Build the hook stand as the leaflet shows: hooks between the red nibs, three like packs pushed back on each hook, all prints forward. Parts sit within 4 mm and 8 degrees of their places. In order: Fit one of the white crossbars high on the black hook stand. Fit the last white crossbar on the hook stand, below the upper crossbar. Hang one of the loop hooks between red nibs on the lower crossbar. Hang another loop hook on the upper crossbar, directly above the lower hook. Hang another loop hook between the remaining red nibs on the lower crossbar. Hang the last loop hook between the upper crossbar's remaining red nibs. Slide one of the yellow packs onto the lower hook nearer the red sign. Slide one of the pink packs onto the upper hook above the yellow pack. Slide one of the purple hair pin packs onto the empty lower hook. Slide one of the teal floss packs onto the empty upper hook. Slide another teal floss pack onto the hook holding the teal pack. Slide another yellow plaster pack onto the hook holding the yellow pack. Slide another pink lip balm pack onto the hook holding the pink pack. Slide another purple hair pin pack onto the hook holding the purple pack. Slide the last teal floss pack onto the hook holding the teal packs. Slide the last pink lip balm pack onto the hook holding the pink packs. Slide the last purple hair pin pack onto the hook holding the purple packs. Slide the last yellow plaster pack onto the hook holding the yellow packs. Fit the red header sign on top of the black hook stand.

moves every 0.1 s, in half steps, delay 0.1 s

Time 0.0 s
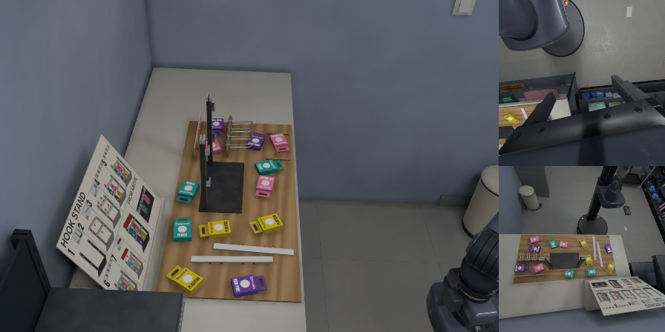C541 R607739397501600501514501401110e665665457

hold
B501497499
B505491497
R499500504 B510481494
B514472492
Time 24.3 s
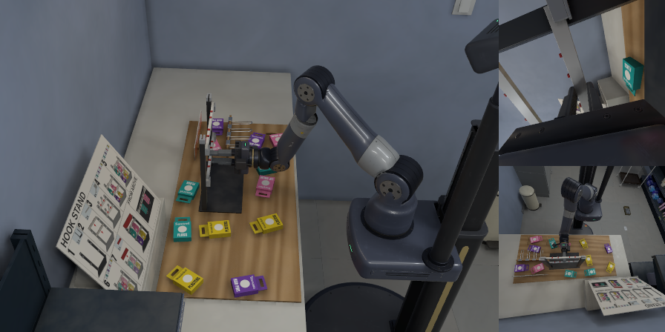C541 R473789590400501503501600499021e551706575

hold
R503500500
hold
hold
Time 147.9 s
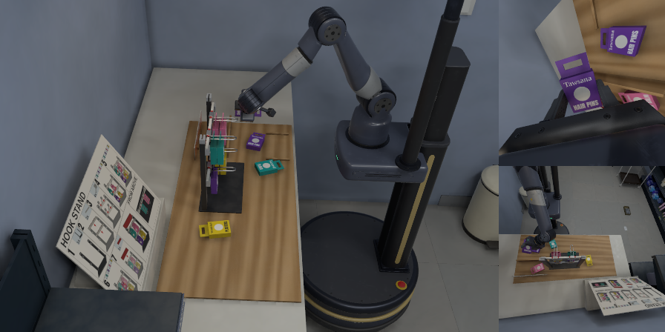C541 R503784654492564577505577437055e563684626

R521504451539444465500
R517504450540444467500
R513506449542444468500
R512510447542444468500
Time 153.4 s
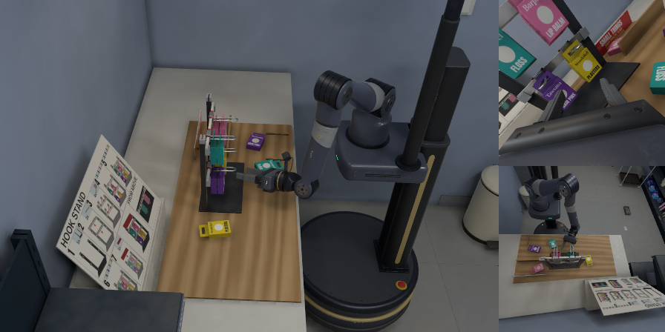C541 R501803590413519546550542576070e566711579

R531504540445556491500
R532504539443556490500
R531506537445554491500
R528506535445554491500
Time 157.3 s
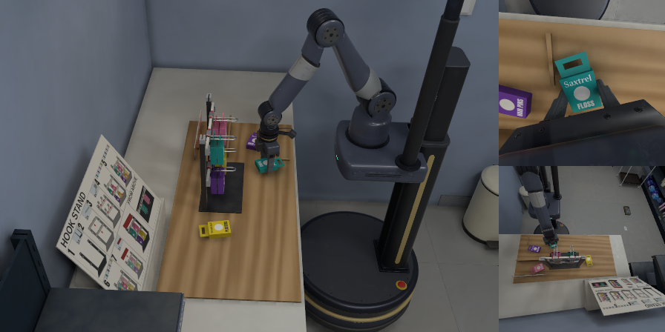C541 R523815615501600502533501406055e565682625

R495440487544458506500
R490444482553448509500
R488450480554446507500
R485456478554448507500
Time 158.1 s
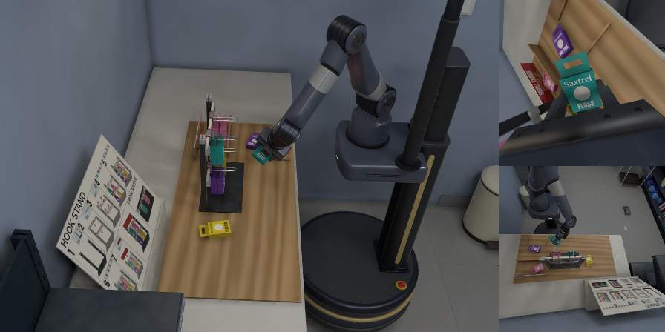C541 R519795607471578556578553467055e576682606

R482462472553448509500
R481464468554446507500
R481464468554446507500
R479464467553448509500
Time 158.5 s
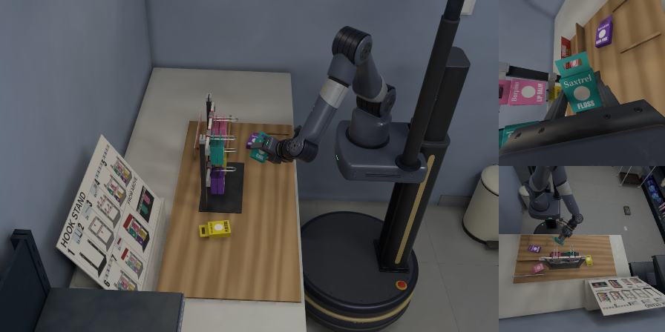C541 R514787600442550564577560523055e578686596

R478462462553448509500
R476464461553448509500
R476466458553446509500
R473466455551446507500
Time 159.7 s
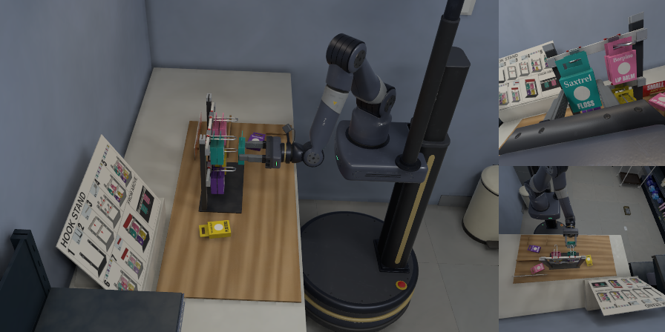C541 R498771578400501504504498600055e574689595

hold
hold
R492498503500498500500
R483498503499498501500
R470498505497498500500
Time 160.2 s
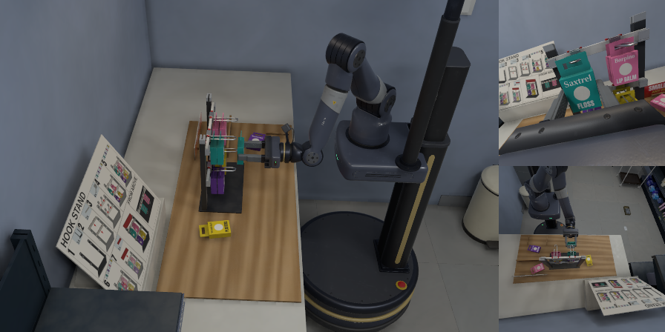C541 R496770578400500503503499600055e573690595

R462500505
R460500504
R468500502
R482500502
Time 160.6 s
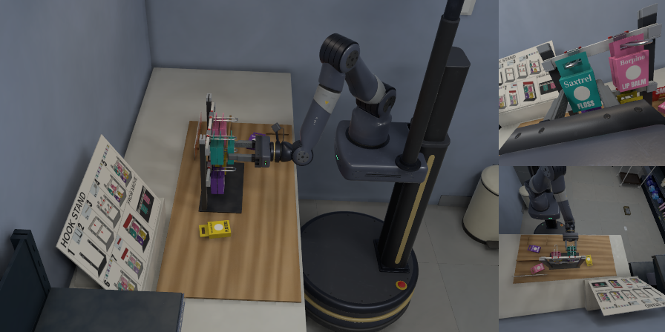C541 R487771578400501502502499600055e569691597

R494502503500500500511
hold
hold
R500498503
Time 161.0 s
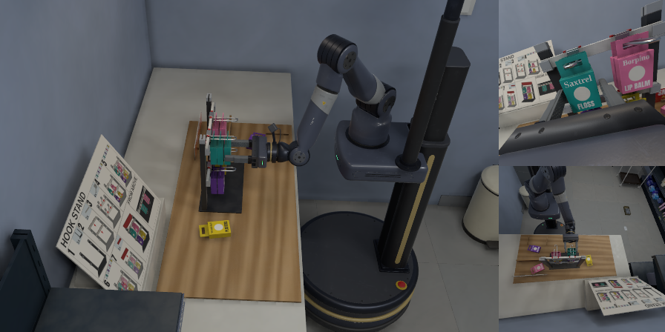C541 R486771578400501502502499600066e568692597

hold
hold
hold
R511498503
R523498502
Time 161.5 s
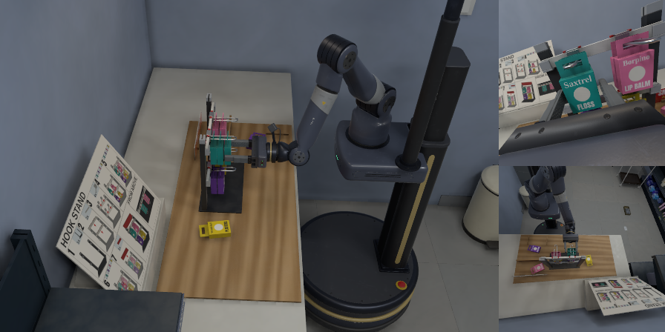C541 R486771578400501502502499600066e568692597

R535498501
R548500505499502499500
R573508522491506492500
R589512546487512482500
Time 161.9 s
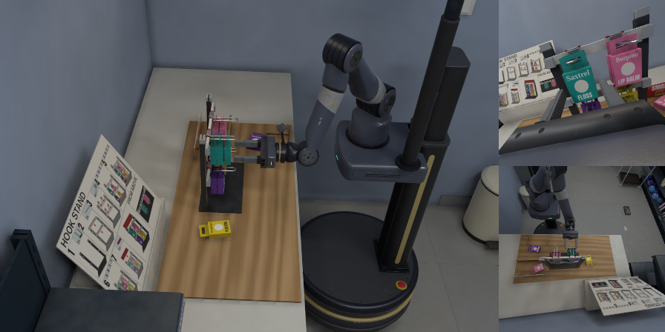C541 R495772579400502503503500600066e572690596

R581500577481520474500
R560484605475524465500
R525472621474528461500
R497470627471530458500
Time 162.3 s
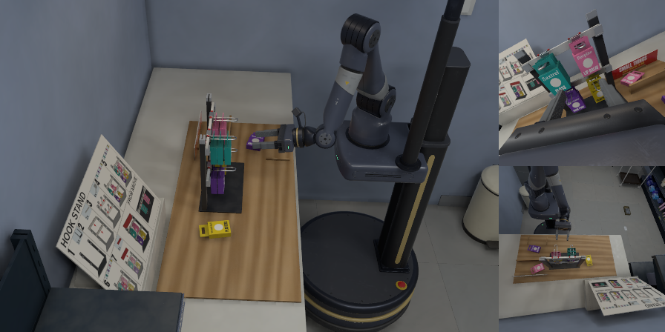C541 R511770597404525516519513597066e584678605

R475480622468532455500
R462490615469532454500
R454502597471528458500
R454512577475524465500
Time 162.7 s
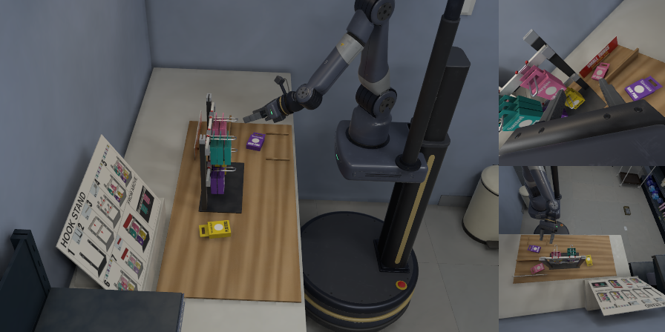C541 R504767622423558527547523585066e597667629

R453522566478522468500
R455532559478522468500
R450544558477522467500
R445556555474524464500
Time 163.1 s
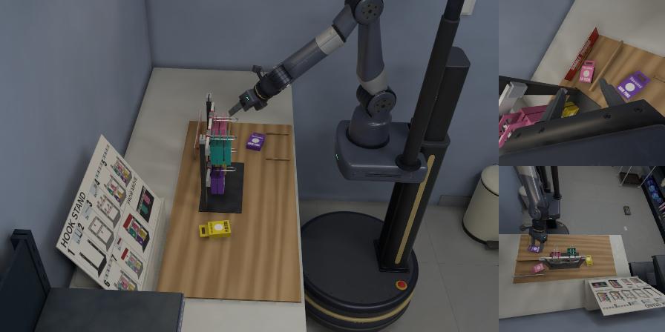C541 R494773636445579526567523571066e590669633

R440572551471528461500
R437588542471528458500
R440600528472526460500
R447604513474526464500
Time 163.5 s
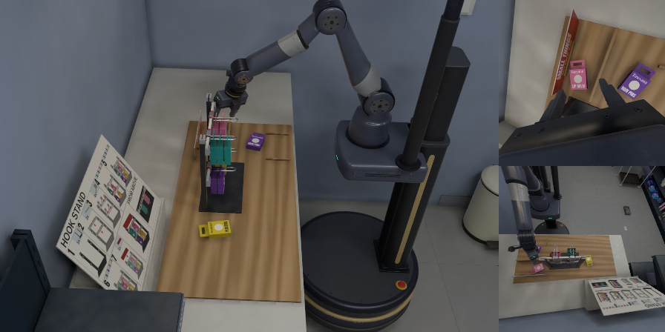C541 R480790646477596515585512551066e566680638

R460598495478522471500
R476584482483516478500
R487558482490510488500
R495534487494506494500
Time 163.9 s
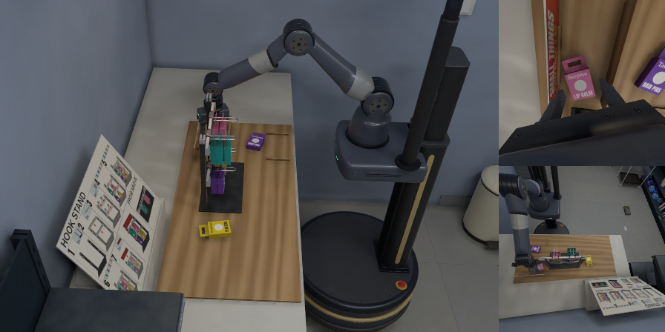C541 R472812644500600502593499536066e542704642

R500514492
hold
hold
hold
hold
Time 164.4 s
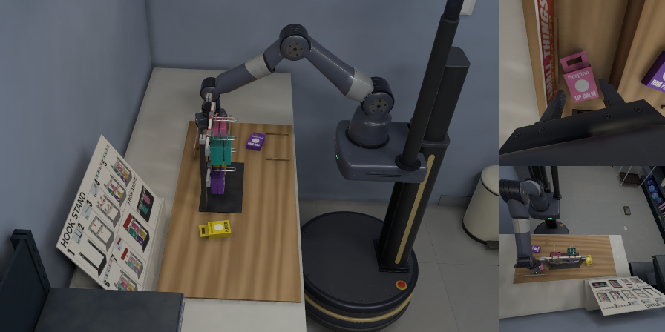C541 R472814643501600501594499535066e541706642

R501510501499498499500
R501522501
R501528501
R503528500
R503520500
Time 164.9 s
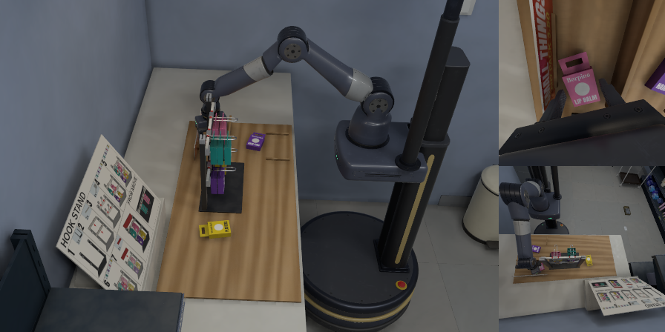C541 R472818643501600500593499536066e539708642

R501512501
R501504501
hold
hold
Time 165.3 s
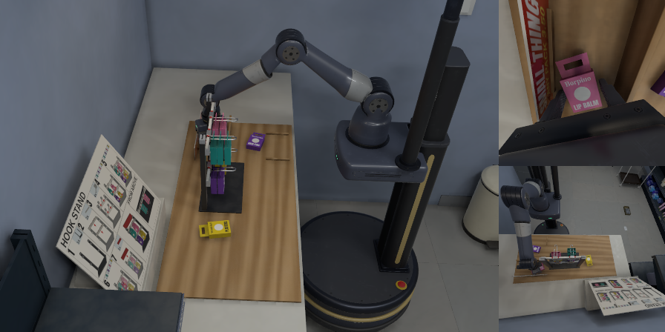C541 R472821643501600500593499536066e538710642

R501498501500500500487
R501500501
hold
hold
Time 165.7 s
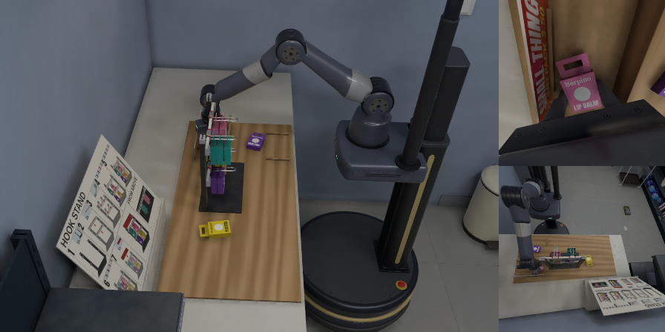C541 R472821643502600500593499536055e538710642

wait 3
R501490499
R503478500
R503458500500500503500
R506440503
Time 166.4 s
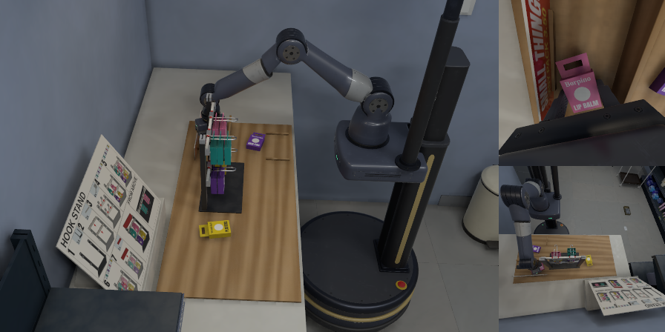C541 R472819643501600500593499536055e539709642

R514410505500502506500
R524386512499502510500
R534378516499502513500
R539382517505504513500
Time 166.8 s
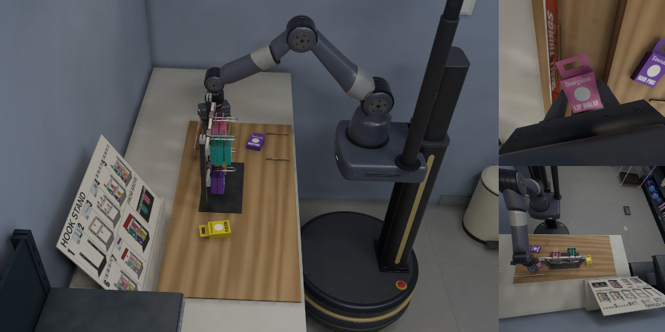C541 R475801644496600500594503535055e548696642

R539394515523502511500
R538412512544500506500
R534436511561500506500
R527450509571500510500
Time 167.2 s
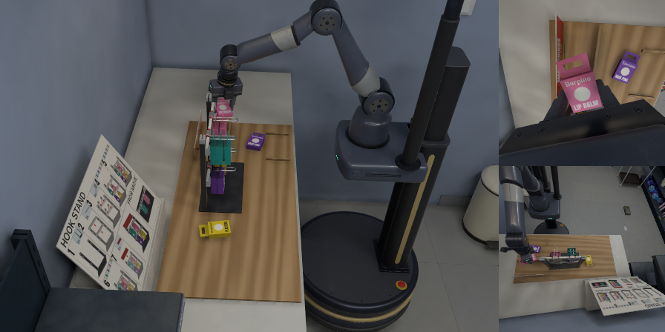C541 R483778648488598517594505535055e565681639

R521458507575494514500
R517460502575490519500
R515464495570484525500
R514468488567476528500
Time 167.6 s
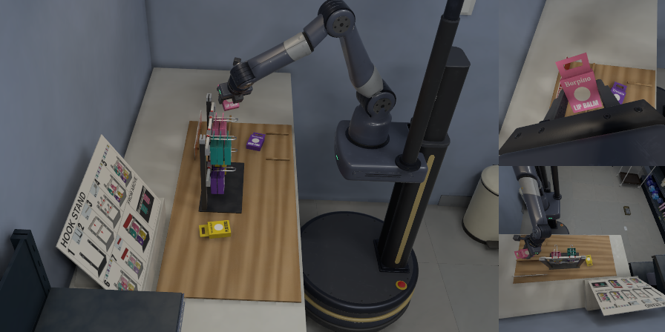C541 R488768649477574564592495539055e570678629

R514470483563468532500
R512474478556460534500
R511478471546452533500
R510482463538442533500
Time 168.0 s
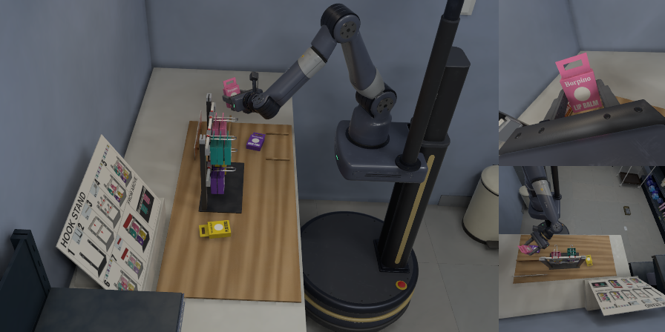C541 R490762645447530579582494557055e572679621

R512488456525436532500
R516496449512432528500
R522508433500432520500
R529518417493436510500
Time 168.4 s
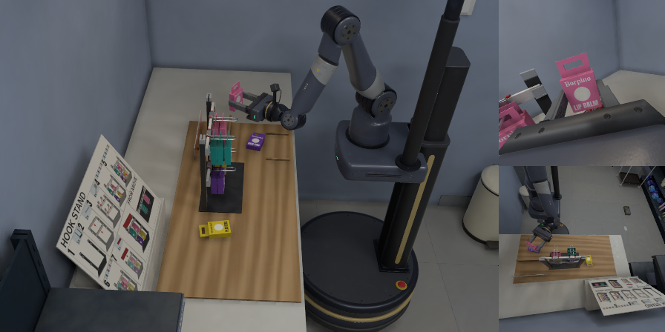C541 R493759635412500548548496587055e572679619

R537534400497448497500
R537546392504462490500
R522544396505472491500
R502534414503480497500
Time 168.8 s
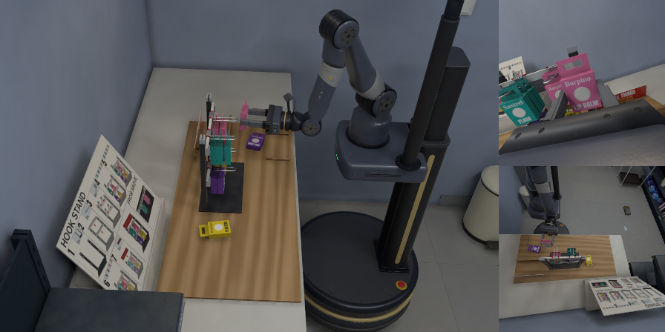C541 R501766614401501511511499599055e570682614

R486514451499492501500
R480496483497500503500
R486492500
hold
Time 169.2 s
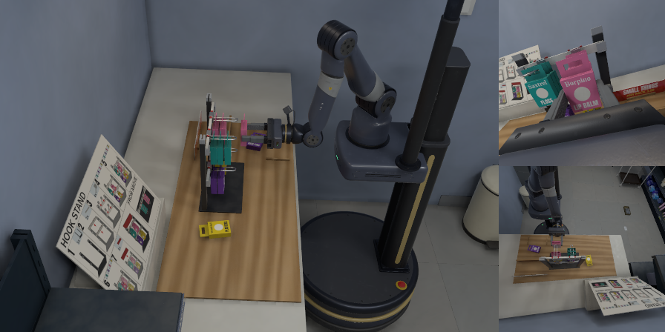C541 R499770602400502503503498600055e569686608

hold
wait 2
R494498503499500501500
R486498506
R472498506499500501500
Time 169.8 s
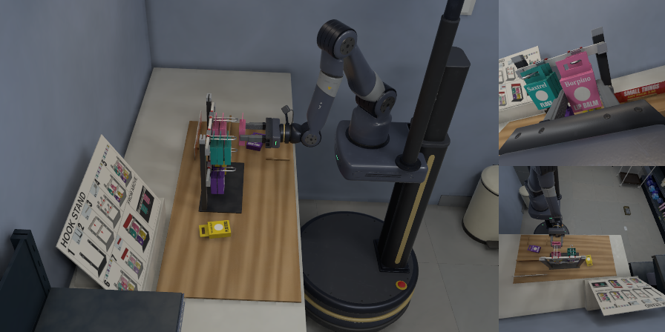C541 R498770602400501503503499600055e568686608

R460498504
R460500504
R469500504
R483500503
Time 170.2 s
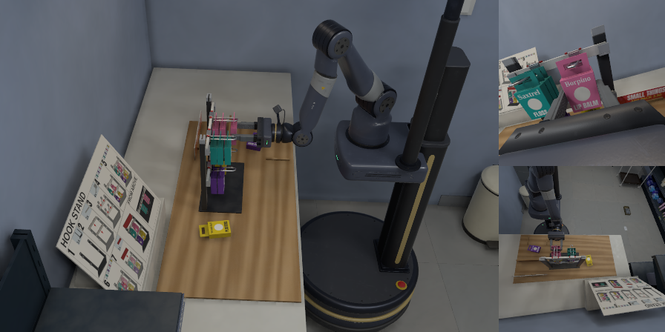C541 R490770603400501503503499600055e565687610

R493502502500500500511
R500502500
hold
hold
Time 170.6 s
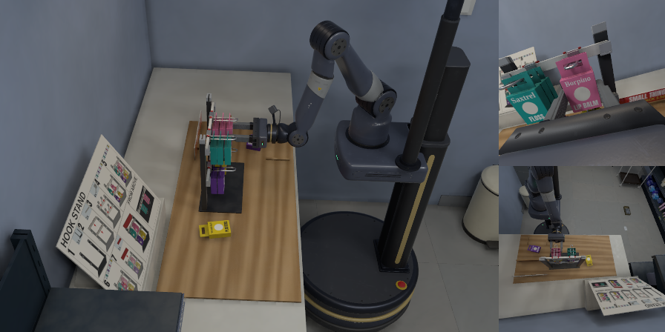C541 R488771603400501503503499600055e564688611

hold
hold
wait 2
R511498503
R523498502
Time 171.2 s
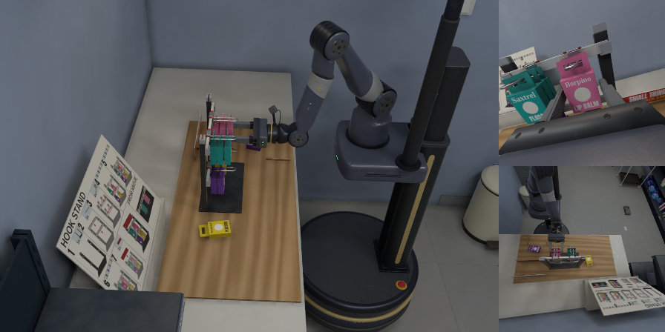C541 R488771603400501503503499600066e564688611

R538498501
R551502504496502499504
R560516530480518486500
R564530558463536473500
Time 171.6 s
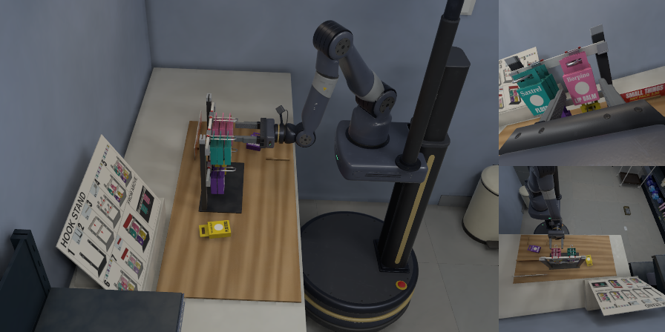C541 R497771604400503505505502600070e569685608

R551540574453546466500
R533546578450550463500
R522548579448552462500
R517546572448552462500
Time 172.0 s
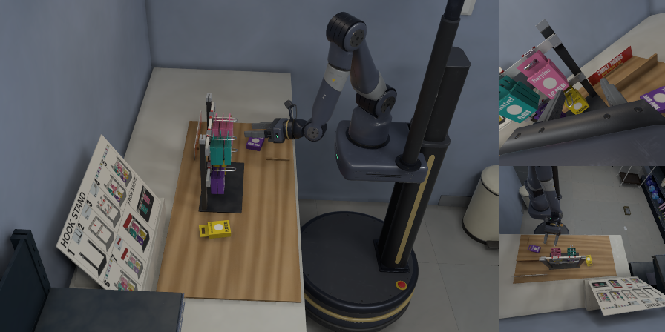C541 R506779618409529530537527589070e576679612

R517546566448552462500
R517546563448550462500
R515544556452546463500
R512540551455544466500
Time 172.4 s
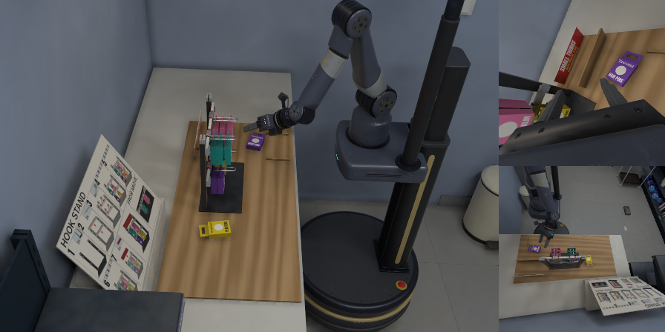C541 R510789632437566542576538553070e580674623

R512538545457542470500
R512536542458538471500
R511540541461538471500
R511544541460540470500
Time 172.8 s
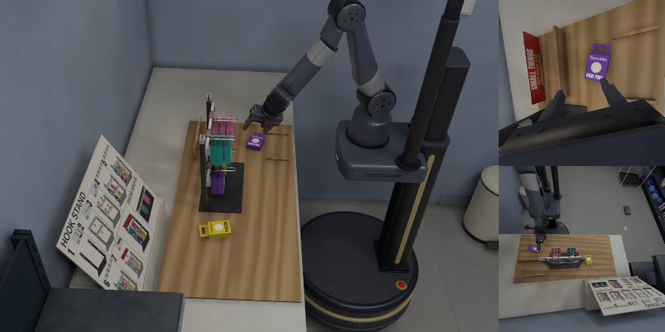C541 R512798642468589531595529514070e577674633

R509552539460540470500
R508554535463536473500
R506546522470526479500
R504532510481516488500
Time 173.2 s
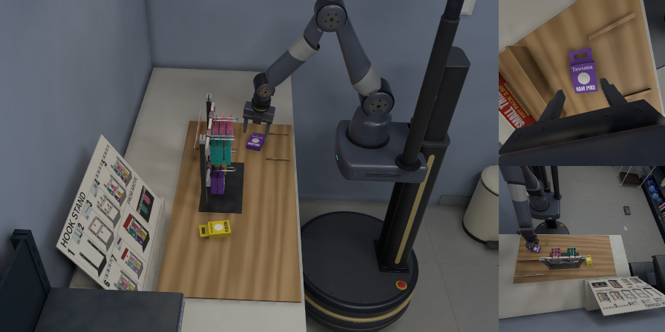C541 R514810651497600506597505477070e563683645

R504516501491508495500
hold
hold
hold
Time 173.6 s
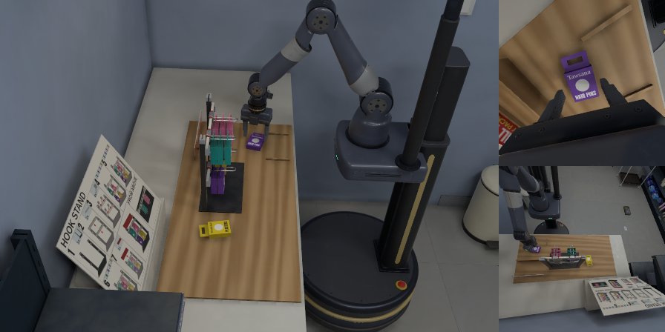C541 R514813652501600500596499472070e561684646

hold
hold
hold
R503500500
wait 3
R500512500
R500524500501500499500
R500530500
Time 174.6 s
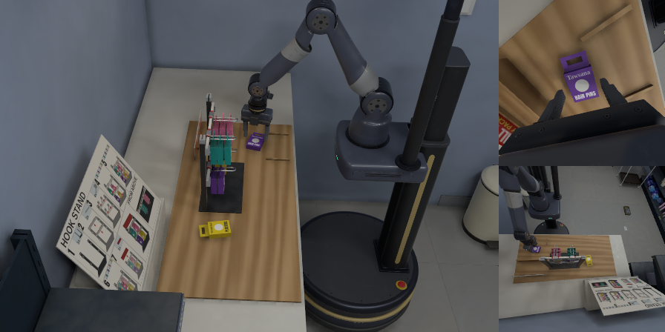C541 R514814651501600500596499472070e560685646

R501530501
R501520501
R501512501
hold
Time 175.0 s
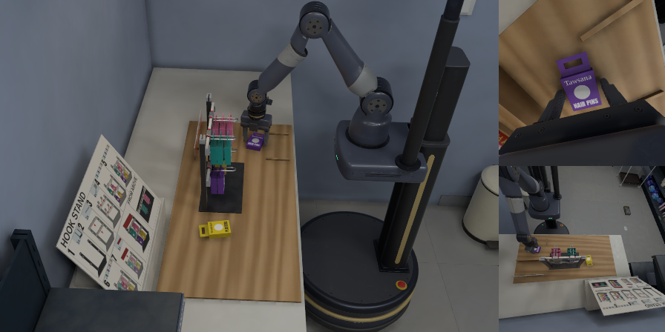C541 R514821652502600501596499472070e556689647

hold
R501500501500500500483
hold
hold
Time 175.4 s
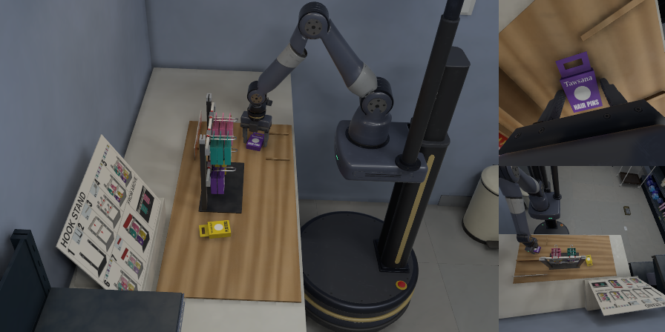C541 R514821652501600501596499472068e555689647

hold
hold
hold
R501488499
R501476499
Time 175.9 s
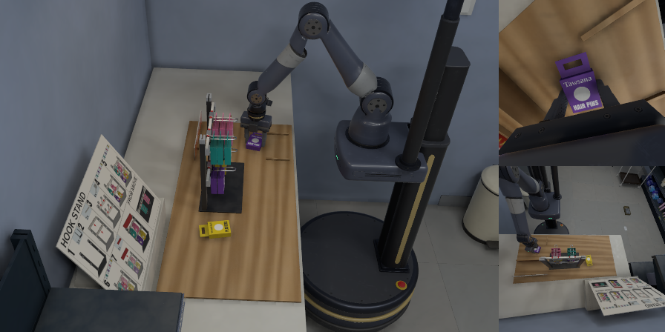C541 R514821652502600501596499472055e555689647

R501456499503496503500
R501440493507492507500
R502438460523478516500
R500448431540462527500
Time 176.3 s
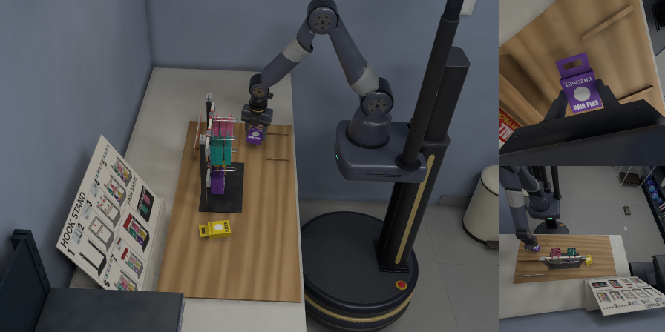C541 R514811650498600505597504477055e562683645

R498466421543458530500
R496482429537462527500
R494490436536464526500
R493492438537462527500
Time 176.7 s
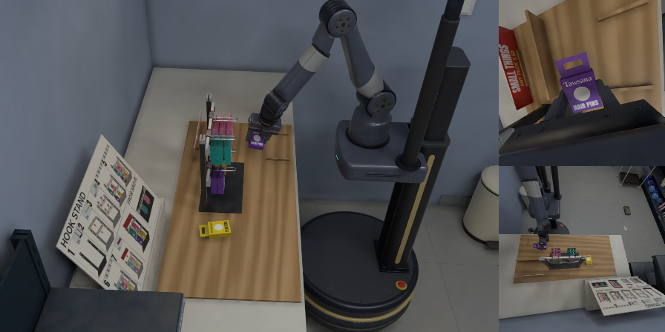C541 R513805634471591530596526512055e571678629

R493492435542458532500
R490492427545454534500
R487492418548452537500
R485492417549452538500
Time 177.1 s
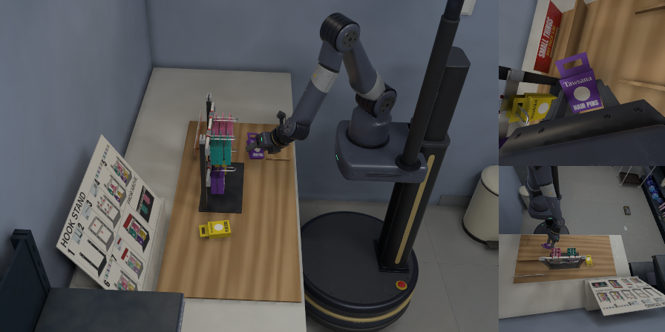C541 R511803616436564542574537557055e570685607

R485494411549450538500
R485496408550450537500
R481496407550450537500
R478498404549450536500
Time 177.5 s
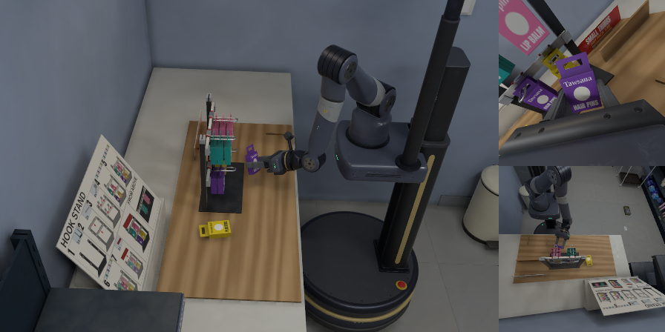C541 R508802599411533532542527587055e568697591

R470500407545456534500
R463502420539464529500
R462502447527474521500
R467498480514484511500
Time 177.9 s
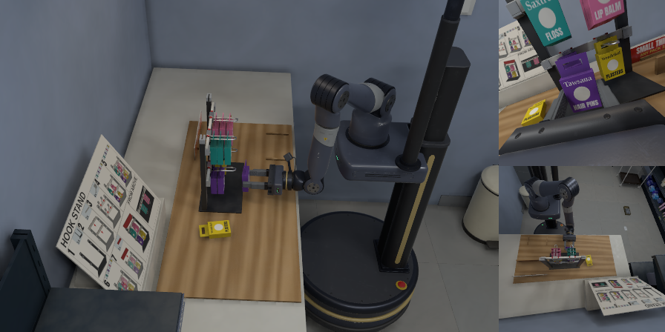C541 R500803578400503506506501600055e562716579

R480496498507494504500
hold
hold
hold
hold
